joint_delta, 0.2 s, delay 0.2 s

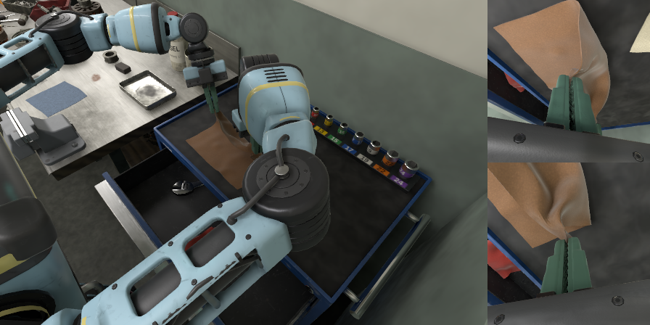R joints 113 12 -103 70 103 -86 -15, 542 -64 237, -1 -5 -100, 95 -32 1, 2. L joints 103 29 -90 69 117 -80 93, 555 122 242, -14 -45 -88, 83 -53 14, 2. Torso joints 496. Base. Camera 188 -381 761, 44 45 -78, 73 -69 1

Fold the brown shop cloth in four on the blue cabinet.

R492528496571492527612498 L508491485548449479432498 B500500500
